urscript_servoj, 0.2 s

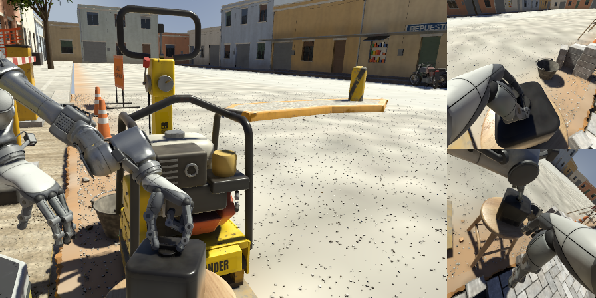R joints 77 43 -75 97 -130 73 -104, 654 -65 686, 0 0 -100, 100 0 0, 104, tips 9 -10 133, 25 112 135, 7 113 135, -11 113 131. L joints 63 13 -45 50 31 -48 76, 894 9 670, 16 -51 -85, -95 -31 0, 20, tips 15 -26 134, 17 -76 135, 7 -48 68, -11 -47 60. Torso joints 487. Camera 1203 -503 1032, -34 90 -26, 93 36 3
servoj([1.3444, 0.7560, -1.3014, 1.6884, -2.2734, 1.2727, -1.8229]) # right
rq_move(0) # right
set_thumb([0.009, -0.010, 0.133]) # right
set_index([0.025, 0.112, 0.135]) # right
set_middle([0.007, 0.113, 0.135]) # right
set_ring([-0.011, 0.113, 0.131]) # right
servoj([1.0988, 0.2258, -0.7852, 0.8750, 0.5362, -0.8359, 1.3188]) # left
rq_move(206) # left
set_thumb([0.015, -0.026, 0.134]) # left
set_index([0.017, -0.076, 0.135]) # left
set_middle([0.007, -0.048, 0.068]) # left
set_ring([-0.011, -0.047, 0.060]) # left
set_torso([0.487])

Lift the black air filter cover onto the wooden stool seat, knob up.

servoj([1.0946, 0.2175, -0.7947, 0.8506, 0.5313, -0.8123, 1.3237]) # left
rq_move(243) # left
set_thumb([0.015, -0.047, 0.128]) # left
set_index([0.020, -0.056, 0.129]) # left
